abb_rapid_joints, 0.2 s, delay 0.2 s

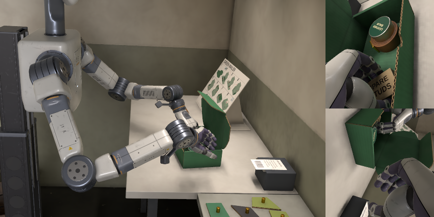R joints 23 39 -14 99 79 -58 -104, 623 -232 131, 81 11 -58, -13 99 0, 29, tips 15 25 124, 21 69 125, 4 69 125, -12 70 121, -28 72 109. L joints 39 28 -47 94 50 -66 -6, 569 73 25, 0 0 -100, -65 76 0, 40, tips 15 -17 124, 21 -72 125, 4 -73 125, -12 -73 122, -28 -90 109. Torso joints 694. Base. Camera 348 -1442 745, 7 93 -35, 100 -6 5
T_ROB_R: MoveAbsJ [23.4,39.0,-14.2,99.1,78.8,-57.6,-103.5], vmax, fine, tool0;
T_ROB_R: g_MoveTo 29.4;
T_ROB_R: Set_thumb [15.1,24.7,124.1];
T_ROB_R: Set_index [21.2,68.8,125.2];
T_ROB_R: Set_middle [4.1,69.3,125.1];
T_ROB_R: Set_ring [-12.3,69.9,121.3];
T_ROB_R: Set_little [-27.6,71.8,109.1];
T_ROB_L: MoveAbsJ [38.9,27.7,-46.5,94.0,50.2,-65.6,-6.3], vmax, fine, tool0;
T_ROB_L: g_MoveTo 40.4;
T_ROB_L: Set_thumb [14.8,-17.3,124.5];
T_ROB_L: Set_index [21.1,-72.5,125.4];
T_ROB_L: Set_middle [3.8,-72.8,125.3];
T_ROB_L: Set_ring [-12.1,-73.0,121.8];
T_ROB_L: Set_little [-27.7,-90.3,108.9];
Set_torso [694.0];
Set_base [0.0,0.0,0.0];

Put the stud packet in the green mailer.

T_ROB_R: g_MoveTo 29.2;
T_ROB_R: Set_thumb [15.1,24.0,123.3];
T_ROB_R: Set_index [21.3,68.5,125.5];
T_ROB_R: Set_little [-28.0,72.5,109.0];
T_ROB_L: MoveAbsJ [38.7,27.7,-46.6,94.0,50.0,-65.3,-6.3], vmax, fine, tool0;
T_ROB_L: g_MoveTo 44.6;
T_ROB_L: Set_thumb [14.7,-13.8,124.5];
T_ROB_L: Set_index [21.2,-75.7,125.4];
T_ROB_L: Set_middle [3.8,-76.1,125.2];
T_ROB_L: Set_ring [-12.1,-76.6,121.9];
T_ROB_L: Set_little [-27.7,-93.3,107.3];
Set_base [0.0,-0.1,0.0];
